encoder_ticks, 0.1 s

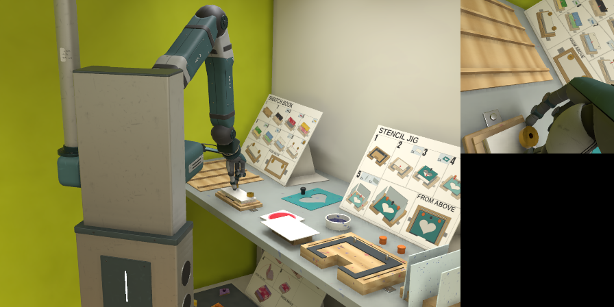R joints 13 48 126 -31 0, 518 -87 40, 0 0 -100, 97 -22 0, 14, tips 6 25 124, 24 65 125, 6 45 70. Torso joints 696. Base. Camera -1297 -591 683, 92 27 -27, 28 -96 0
2192,2591,3482,1695,2052,14,6,25,124,24,65,125,6,45,70,696,0,0,2048

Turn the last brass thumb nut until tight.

2191,2591,3483,1695,2052,3,-1,33,123,30,57,124,6,44,70,696,0,0,2048
